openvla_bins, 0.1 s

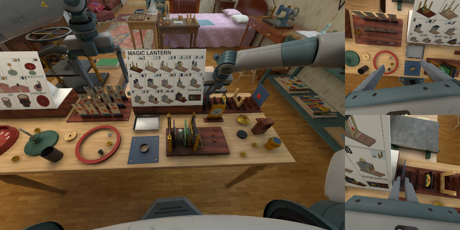R 212 -134 736, -2 27 96, 100 -2 3, 16. L -258 -135 507, 0 65 76, 97 -20 16, 128. Base. Camera 608, 0 -65 -76

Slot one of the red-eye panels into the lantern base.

128 128 129 128 128 128 31 128 128 128 128 128 128 255 128 128 128
